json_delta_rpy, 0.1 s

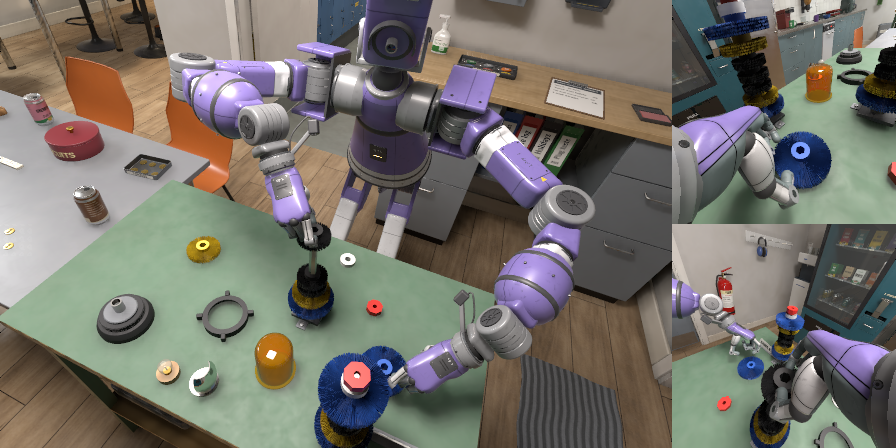R 499 6 265, -18 34 -92, 88 48 1, 18, tips 17 24 106, 17 68 108, 6 45 64, -10 43 57. L 572 249 51, -19 -34 -92, -87 50 0, 30, tips 15 -16 107, 16 -78 107, 6 -43 74, -10 -40 66. Base. Camera 948 197 776, -68 -23 -70, -39 92 8

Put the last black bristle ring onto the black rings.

{"right": {"position": {"x": -0.1, "y": 0.2, "z": -1.9}, "grip": 0.03}}
